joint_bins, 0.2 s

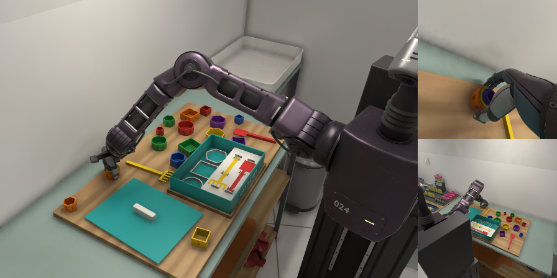R joints -34 116 -25 80 -97 47 -63, 300 -655 41, 0 0 -100, -28 -96 0, 53, tips 12 6 104, 20 72 105, 6 73 105, -8 34 55, -18 33 50. Torso joints 603. Base. Camera 745 107 773, -62 -53 -58, -67 74 5

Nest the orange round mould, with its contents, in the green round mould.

128 128 128 127 128 128 127 161 128 130 128 128 126 128 128 127 128 128 128 128 128 128 128 128 128 128 128
